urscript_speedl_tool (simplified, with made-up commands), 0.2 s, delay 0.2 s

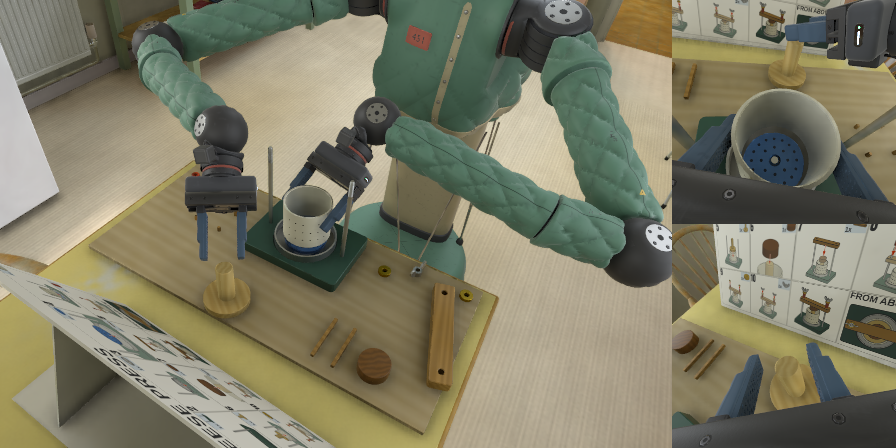R -129 582 525, 11 51 -85, -99 0 -13, 46. L 2 596 651, -56 58 -59, -72 0 69, 88. Base. Camera 704, 6 69 72, 100 -9 0

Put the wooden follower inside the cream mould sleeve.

right: speedl(in_tool([-0.036, 0.000, 0.057, 0.01, 0.01, -0.03]), a=5)
right: rq_move(147)
left: speedl(in_tool([-0.026, 0.000, 0.018, -0.02, 0.02, 0.01]), a=5)
left: rq_move(62)
set_base([0.000, 0.000, 0.00])
